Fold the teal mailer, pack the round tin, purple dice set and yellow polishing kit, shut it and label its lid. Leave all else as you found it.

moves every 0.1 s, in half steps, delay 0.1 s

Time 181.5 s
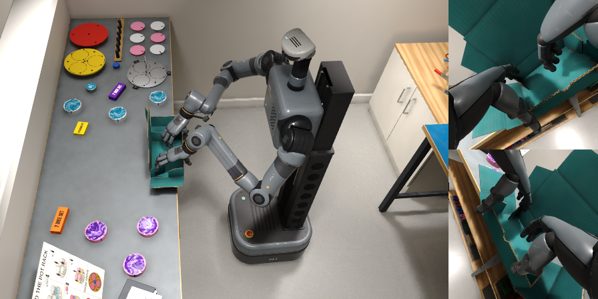C552 R469867549496600499423496437062t517508624i527585624m506586624r484586621e529842643 L471869519502600500600498508096t519510623i532371607m506372610r480371605e561863480

Lt500501500
Rt500503500
hold
Lt501497501
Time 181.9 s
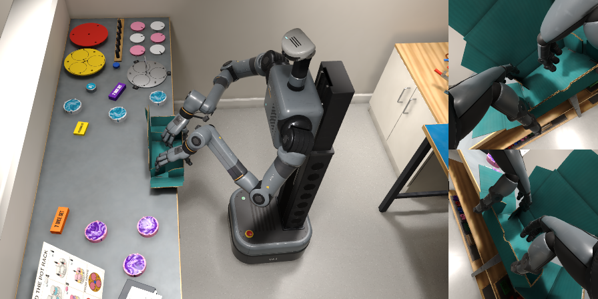C552 R469867549496600499423496437061t517508624i527585624m506586624r484586621e529842643 L471869519502600500600498508096t519512622i532371607m506372610r480371605e561863480

Lt501495501
hold
Lt500501500
Lt499504499
hold
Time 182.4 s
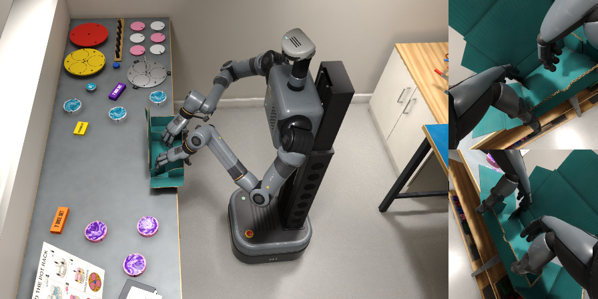C552 R469867549496600499423496437061t517508624i527585624m506586624r484586621e529842643 L471869519502600500600498508096t520508623i532371607m506372610r480371605e561863480

Lt500499500
Rt499502499 Lt500499500
Lt501500500
Lt500503499
